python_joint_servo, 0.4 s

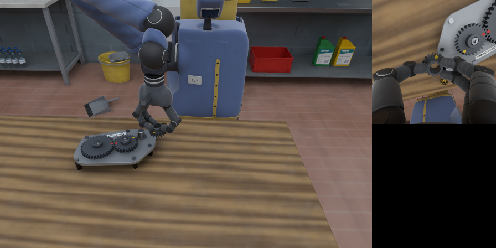R joints 149 31 -125 118 -68 42 -80, 615 -153 966, 0 -1 -100, -34 -94 1, 25, tips 0 -25 158, 15 23 160, -15 23 160. Torso joints 382. Base. Camera 1334 2 1546, -79 -7 -61, -8 100 0
arm.servo_j([2.595, 0.543, -2.178, 2.067, -1.183, 0.737, -1.396])
arm.gripper.move(0.025)
arm.move_thumb(0.000, -0.025, 0.158)
arm.move_index(0.015, 0.023, 0.160)
arm.move_middle(-0.015, 0.023, 0.160)
torso.move(0.382)
base.move(0.000, 0.000, 0.000)

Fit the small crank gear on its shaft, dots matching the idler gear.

arm.servo_j([2.634, 0.648, -2.221, 2.139, -1.242, 0.722, -1.170])
arm.gripper.move(0.010)
arm.move_thumb(0.000, -0.009, 0.150)
arm.move_index(0.015, 0.008, 0.152)
arm.move_middle(-0.015, 0.008, 0.152)
torso.move(0.383)
